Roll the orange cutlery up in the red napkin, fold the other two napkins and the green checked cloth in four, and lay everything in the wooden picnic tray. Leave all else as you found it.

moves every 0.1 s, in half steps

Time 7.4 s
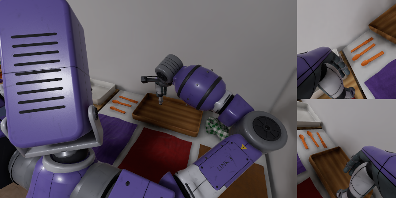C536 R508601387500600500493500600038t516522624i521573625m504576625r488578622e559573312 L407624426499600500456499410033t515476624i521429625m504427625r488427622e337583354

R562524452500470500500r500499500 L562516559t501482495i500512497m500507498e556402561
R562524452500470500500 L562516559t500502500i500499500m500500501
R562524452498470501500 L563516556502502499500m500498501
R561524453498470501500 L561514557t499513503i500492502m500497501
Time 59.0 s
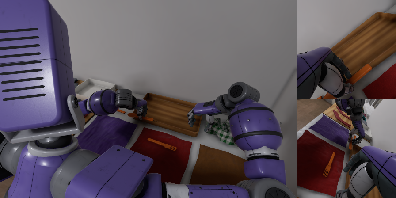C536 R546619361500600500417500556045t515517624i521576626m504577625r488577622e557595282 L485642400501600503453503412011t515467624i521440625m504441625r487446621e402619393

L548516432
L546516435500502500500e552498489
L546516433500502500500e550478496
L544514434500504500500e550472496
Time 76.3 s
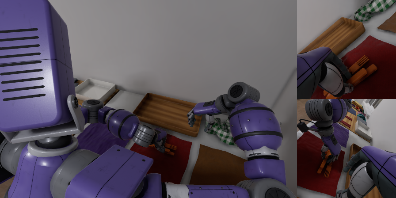C536 R546619361500600500417500556045t515517624i521576626m504577625r488577622e557595282 L506660367502600502446503416011t515466625i521440625m504441625r488446621e428615385

hold
hold
hold
Lt499487496m501505498
Lt500494498i500504499m500502499
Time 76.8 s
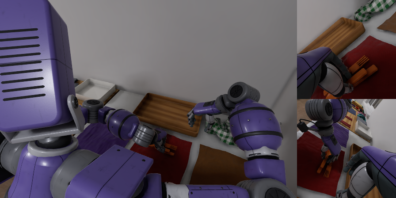C536 R546619361500600500417500556045t515517624i521576626m504577625r488577622e557595282 L506660366502600502446503416011t514467625i521440625m504441625r488446621e428615385

Lt500501500i500499500m499500500r500499500
Lm500499500
Lt500501500i500498500m500498500r500498500
Lt500502500i500498500m500498500r500497500
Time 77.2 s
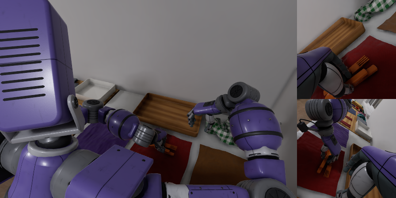C536 R546619361500600500417500556045t515517624i521576626m504577625r488577622e557595282 L506660366502600502446503416015t514469625i521438625m504439625r488444621e428615385

Lt500503500i500496500m500497500r500496500
Lt500506500i500494500m500494500r500490500
Lt500504500i500497500r500490500
L500500500501500502500
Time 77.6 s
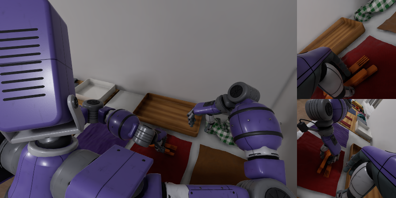C536 R546619361500600500417500556045t515517624i521576626m504577625r488577622e557595282 L506660367502600502446503416026t514474625i521433625m503433625r488434621e428615385

Lt501500500
L500498500
Li500499500
L500496500
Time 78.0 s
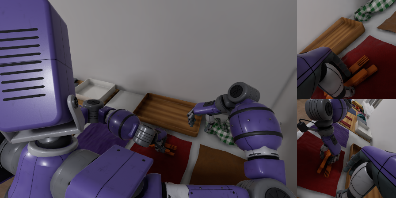C536 R546619361500600500417500556045t515517624i521576626m504577625r488577622e557595282 L506660366501600503446503416026t515474625i521433625m503433625r488433621e429615385

L500494500
L500490500
L500486500m501500500
L500488500
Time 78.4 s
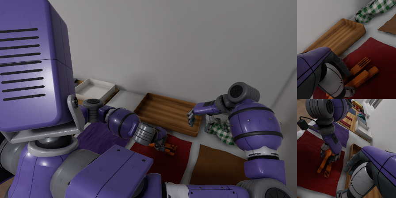C536 R546619361500600500417500556045t515517624i521576626m504577625r488577622e557595282 L506658367501600503446503416026t515474625i521432625m504433625r488433621e429614385

hold
hold
Rt500501500i500499500m500499500r500499500
R501502502t500503500i500498500r500497500 L500496500500502500500t500506500i500495500m500494500r500494501
R502502506t501513498i500492499m500496499 L500492500t500507500i500493500m500493500r500492501
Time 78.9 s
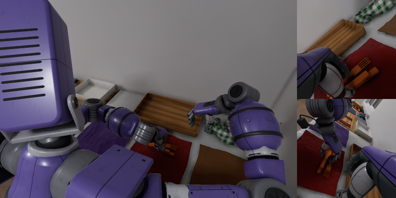C536 R546619361500600500417500556042t515519624i521575626m504576625r488576622e557595282 L506657366501600503446503416032t515476625i521430625m504430625r488429622e429614386

R504506509500498500500t500503500i500498500m500499500 L499484503500504500500
R506508515500496500500t500498500i500501500m500499500 L497478503500508500500
R506512519500496500500 L497472508500514500500
R505514522500496500500 L495472515500518500500
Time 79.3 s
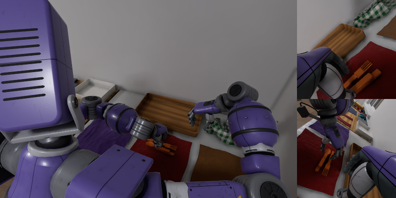C536 R547621364500600500416500554040t515520624i521574625m504575625r488575622e557596286 L506652368501600503439503421040t515480625i521426625m504426625r488425622e427611387

R503514523502496499500 L492476523498524501500e467474525
R503514523502496499500 L491480530498528501500
R500516522500496500500 L491486536500532500500
R499518522499496498500 L490490539500536500500
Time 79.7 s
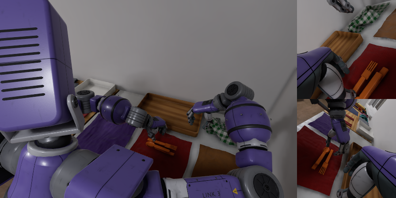C536 R548625369500600500414500552040t515519624i521574625m504575625r488575622e556598291 L504648374501600502423502436040t515480625i521426625m504426625r488425622e419607393

R499516522499496498500 L489490541498536501500
R498516520500496500500 L488490544498536501500
R498516520500496500500 L490492543498536501500
R498516520500496500500 L489490541500536500500e459478515
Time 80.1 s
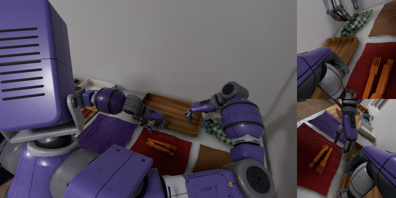C536 R547628374500600500413500549040t515519624i521574625m504575625r488575622e555600296 L502646383501600501409501459040t515480625i521426625m504426625r488425622e408604397

R499516522500496500500e495500519 L489490541500536500500
R498516520500496500500 L489490541498536501500
R498516520 L488490544498538501500
R498518520500496500500 L487492542500538500500
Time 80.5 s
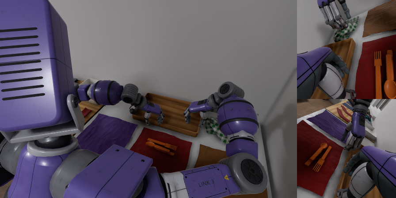C536 R547632378500600499412500547040t515519624i521574625m504575625r488575622e554600301 L499644393501600500401501486040t515480625i521426625m504426625r488425622e401600399

R499516522 L489490541501536502500
R499514522502496499500 L489490541501536502500
R498516520502496499500 L491490541500536500500
R498516520500496500500 L491492541500536500500
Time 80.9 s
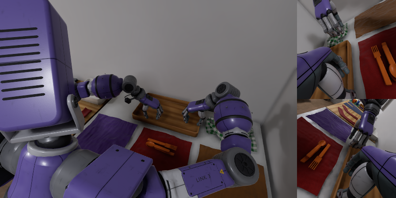C536 R546635383500600500410500544040t515519624i521574625m504575625r488575622e552601306 L497642402500600500401500513040t515480625i521426625m504426625r488425622e400599399

R498516520 L490492539501536502500
R498514520500496500500 L490492539501534502500
R499514518 L492492534500530500500
R499510513 L493494525500524500500
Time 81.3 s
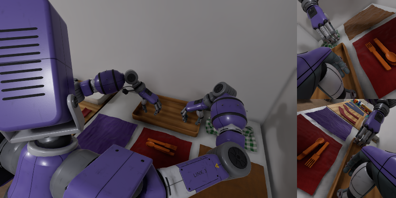C536 R546638387500600500409500542040t515519624i521574625m504575625r488575622e550602311 L495640409500600500406500535040t515480625i521426625m504426625r488425622e404599399

R499506509500498500500 L494496518502516499500
R500504504 L496498512502510499500
hold
R500502500 L500500500501502502500
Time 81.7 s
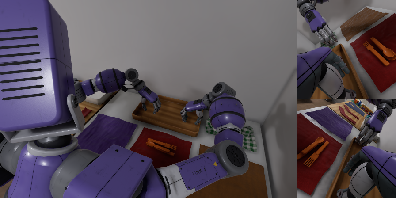C536 R546639388500600500409500541040t515519624i521574625m504575625r488575622e549603313 L495640411500600500409500541040t515480625i521426625m504426625r488425622e406599399

hold
hold
B499500500
B490499500
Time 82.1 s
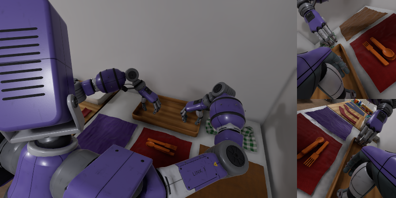C536 R546639388500600500409500541040t515519624i521574625m504575625r488575622e549603313 L495640411500600500409499542040t515480625i521426625m504426625r488425622e406598398

B475498499
L498496494 B462497499
B456496499
R498496496 B462497499
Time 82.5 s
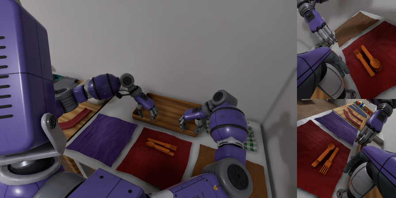C536 R541639371500600500409500541040t515519624i521574625m504575625r488575622e545603299 L489639395500600501409499542040t515480625i521426625m504426625r488425622e401598385

B476498500
hold
hold
hold
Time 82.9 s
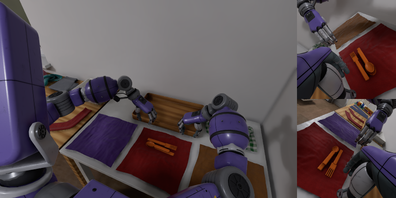C536 R539639368500600500409500541040t515519624i521574625m504575625r488575622e542603293 L488639392500600501409499542040t515480625i521426625m504426625r488425622e399598379

hold
hold
hold
hold
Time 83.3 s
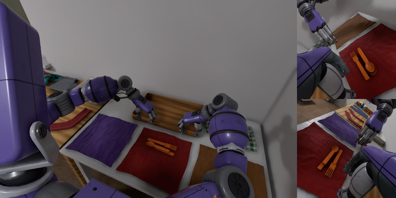C536 R539639369500600500409500541040t515519624i521574625m504575625r488575622e542603294 L488640392500600501409499542040t515480625i521426625m504426625r488425622e399598380

hold
Lt500503500i500496501m500503498r500501499
Lt500512501i498486502m500517489r500512494
Lt500523501i496478501m501527471r501528480
Lt500526498i495477498m501523461r502531460
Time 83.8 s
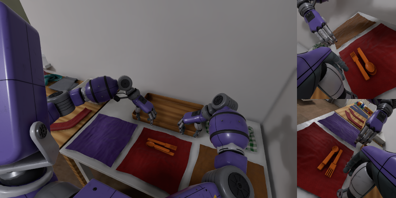C536 R539639369500600500409500541040t515519624i521574625m504575625r488575622e542603294 L488640392500600501409499542046t515488626i520415627m504438618r488433618e399598380

Lt500519497i496484497m502512467r502519456
Li498492497r501507471
Lt500504499m501502493
Lm500500494r500500494
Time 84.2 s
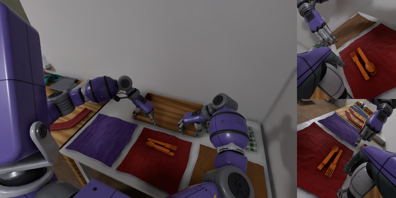C536 R539639369500600500409500541040t515519624i521574625m504575625r488575622e542603294 L488640392500600501409499542069t515512623i515398625m506457579r490460571e399598380

Lm500500496
Rt500497501i500504501m500496499
Rt500488502i498514502m500484489r500490496
Rt500478501i496523500m501471470r501473479
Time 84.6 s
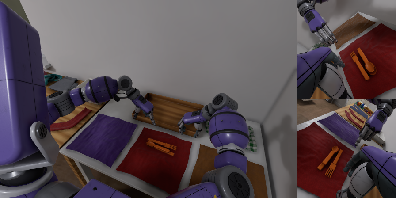C536 R539639369500600500409500541044t515515625i521580627m504568622r488572621e542603294 L488640392500600501409499542070t515512623i515399625m506457575r490460566e399598380

Rt500474498i495524497m502475459r502468459
Rt500481497i496517497m502488465r502480455
Rm501498484r501492471
Rm500499494
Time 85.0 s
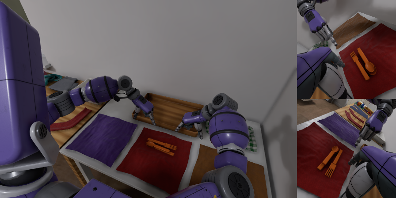C536 R539639369500600500409500541071t515489623i515605624m506544578r490540572e542603294 L488640392500600501409499542070t515512623i515399625m506457575r490460566e399598380

Rm500500496r500500494
Rt500502501i500498501 Lt500498500i500501500
R501502502t500507501i500493501m500500498 L501502502t500493501i500507500
R499506503t500512501i500488501 L501506502t500488501i500510500
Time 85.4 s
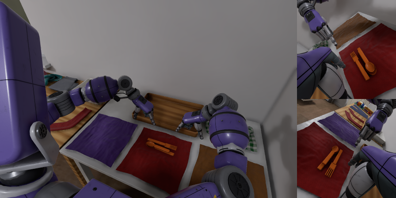C536 R540639369500600500409500541067t515490624i515601625m506544575r490540566e542603294 L488640392500600501409499542065t515509624i515403626m506457575r490460566e399598379

R500510504t500513501i500487500 L502510504t500485501
R499516507i500488500 L503516507t500487500i500509499
R498522512i500488500 L504520509t500487500i500511500
R499526513t500503498i500488500 L506524508t500487500i500512500
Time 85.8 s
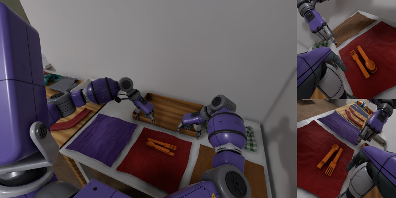C536 R539643370500600500409500541045t515504625i515584625m506543574r490540566e541604295 L489643393500600501409499542041t515492624i515416625m506457575r490460566e401600379

R500528515t500508499i500489500 L505528511t500488500i500511500
R500528515t500510500i500495500 L505530513t500498500i500502500r500500499
R500528515t500511500i500497500 L507528512t500494499i500507499m500500498r500500498
R499528513t500501500i500497500 L507528512t500499500i500502500m500500499r500501500
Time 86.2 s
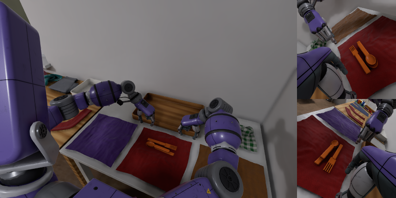C536 R539649373499600500409500541030t515514625i515575625m506543574r490540566e539606299 L490649396500600500409499542027t515483624i515425625m506457574r490459565e404603378

R498528512t500512499i501484497m500500498r500500498 L505526511t500497500m500500501r500500501
R500526511t500502500i500499500m500501500r501500500 L504524509t500497500i500504500m500500501r500500501
R499524509t500504500m500500501 L503522507t500499500i499500500
R500522504m500500501r500500501 L502522504i500499500
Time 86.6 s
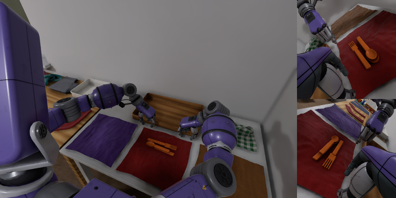C536 R539654376499600500409500541023t515519624i516570625m506544574r490540566e537607302 L491654398500600500409500542021t515479624i515429625m506457574r490460566e406605376

R499520503t500501500 L503520501i500498500
R501516502 L500516500
R501516502 L500516500
R500516500 L500516500
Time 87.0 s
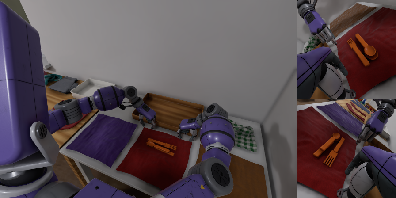C536 R539658376500600500409500541023t515520624i516573625m506544574r490540566e536609303 L491658398500600501409500542023t515480624i515427625m506457574r490460566e407607376

R500512500 L500514500
R500510500 L500510500
R500508500 L500506500
L500504500
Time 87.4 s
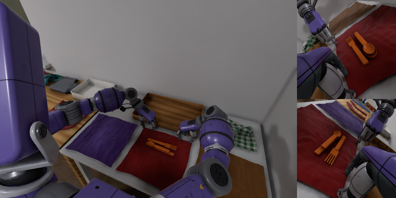C536 R539661376500600500409500541023t515520624i516573625m506544574r490540566e535610303 L491661398500600500409500542023t515480624i515427625m506457574r490460566e407608375

R500502500
hold
hold
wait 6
R500502500 L500504500497500499500
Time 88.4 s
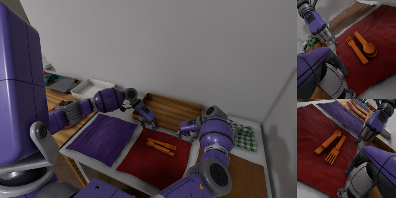C536 R539661376500600500409500541023t515520624i516573625m506544574r490540566e535610303 L491661398500600500409500542023t515480624i515427625m506457574r490460566e407608375

R499504498 L500506500
R499508498501500502500 L500508500499498498500
R500510500 L501508497
R498510501503500501500 L499510498499500498500
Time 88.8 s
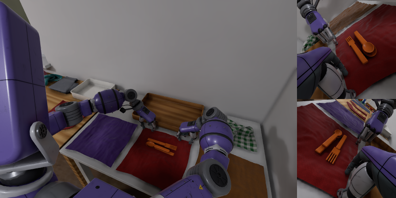C536 R539663376499600500409499541023t515520624i516573625m506544574r490540566e535611303 L491663398501600500409501541023t515480624i515427625m506457574r490460566e407609375

R498506501503500501500 L500508500
R500502500501500502500 L500504500499500498500
hold
R500500500
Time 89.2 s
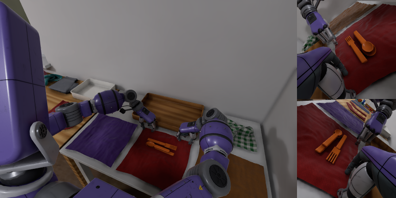C536 R539663376498600501409498541023t515520624i516573625m506544574r490540566e535611303 L491663398502600499409502541023t515480624i515427625m506457574r490460566e407610375

hold
hold
R500502500
L500502500
R500502500 L500504500
R500504500
hold
Lt501500501
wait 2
R498504501t500503500i500497500 L502504499t501497500i500502500
R494504502t500505500i500495500 L506506498t500494500i500505500
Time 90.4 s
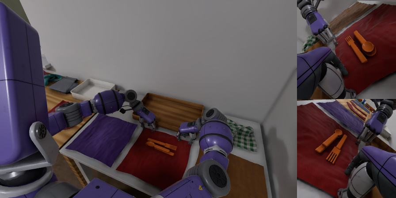C536 R539663376498600501409498541022t515521624i516571625m506543574r490540566e535611303 L492663398502600499409502541022t515479625i515428625m506457574r490460566e407610375

R493504503 L507506497
R494504502t500505500i499495500 L507506497t500494499i500505500
R494504502t500504500i499495500 L507506497t500493499i499505500
R493504503t500504500i500495500 L507506497i500505500
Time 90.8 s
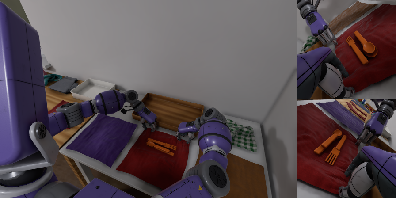C536 R537663377498600501409498541014t515525624i515565626m506543574r490540566e535612303 L493663397502600499409502541013t515473624i515434625m506457574r490460566e408610374

R493504503t500504500i501494500 L507504495i500505500
R493504503t500505500i501494500 L507504497t501496500i501505500
R493504503t500505500i500494500 L507504497i500505500
R494504502t500505500i500494500 L506504498t500496500i500505500
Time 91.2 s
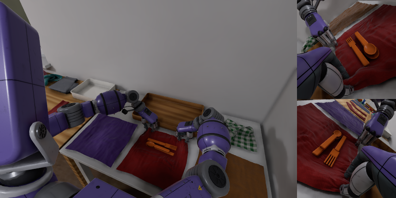C536 R536663377498600501409498541006t515530625i516558626m506543574r490540566e535612303 L494663397502600499409502541006t515469624i516440626m506457574r490460566e410610374

R494504502t500505500i500494500 L506504498t500496500i500505500
R494504502t500505500i501494500 L506504498t500496500i501505500
R494504502t500505500i501493499 L506504498t500496500i501506500
R496504502t500505500i501494498 L506504498t500496500i501506500
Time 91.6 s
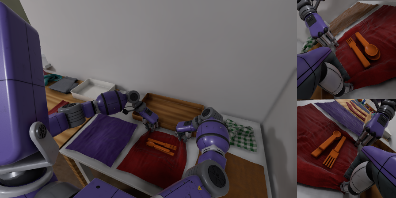C536 R535663378498600501409498541000t515535625i517551626m506543574r490540566e534612303 L495663396502600499409502541000t515465624i516446626m506457574r490460566e410610373

Rt501506500i501495499 Lt500495500i501506499
Rt501506499i501496499 Lt500494500i501506498
Rt501515495i502487495m500500498r500500498 Lt500493500
Rt502521492i504478490m500500497r500500497 Lt500495499i500502499
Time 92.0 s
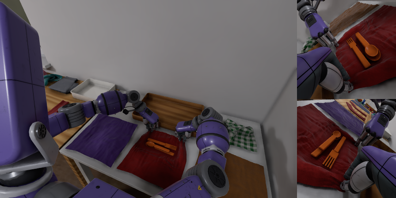C536 R535663378498600501409498541000t515537625i517551625m506543573r490540565e534612303 L496663396502600499409502541000t514464626i517449625m506457574r490460566e411610373

Rt503524490i505476488m500500497r500500497 Lt501488496i501509497m500500499r500500499
Rm500500497r500500497 Lt502481492i503518493m500500497r500500497
Rm500500497r500500497 Lt503475490i504524490
Rm500500497r500500497 Lm500500497r500500497
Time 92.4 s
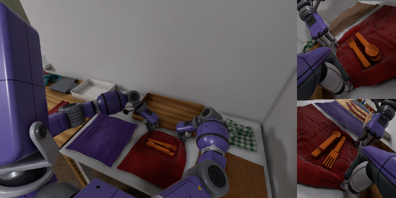C536 R535663378498600501409498541000t515537625i517551625m506544569r490540561e534612303 L496663396502600499409502541000t515464625i517450625m506457572r490460564e411610373

Rm500500497r500500497 Lt503473490i504523489m500500497r500500497
Rm500500497r500501497 Lm500500497r500500497
R500502500m500500497r500501497 L499504498m500500497r500500497
R500498500m500500497 L499500498m500500497r500499497e495492504
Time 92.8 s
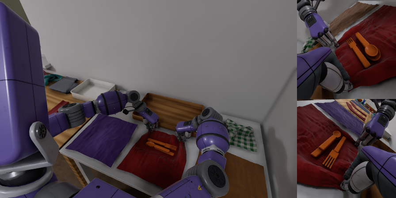C536 R535663378498600501409498541000t515537625i517551625m506544565r490541557e534612303 L496663396502600499409502541000t515463625i517449626m506456568r490460560e411610373

R499492498r500501498 L499494498m500500497
R499488498m500501498 L499488498m500500497r500499498
R499486498r500502499 L499486498m500500497r500499498
R499484498m500501499 L499484498m500499498
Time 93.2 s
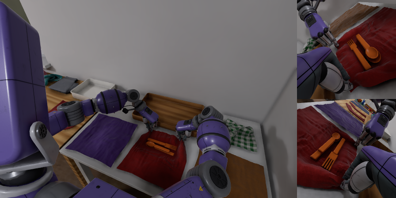C536 R535661378498600501409498541000t515537625i517551625m506545563r490543556e535612302 L495661396502600499409502541000t515463625i517449626m506456564r490458557e410608374

R499484498 L499484498r500499499
R499486498 L499486498m500499499r500499499
R500490500 L499492498
R500494500e506490498 L500494500
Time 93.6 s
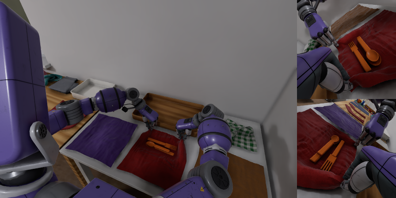C536 R534658377498600501409498541000t515537625i517551625m506545563r490543556e536611302 L495658395502600499409502541000t515463625i517449626m506455563r490457556e409607375

hold
hold
hold
R499498498 L499498498
R498496496503500501500 L498496496501500497500
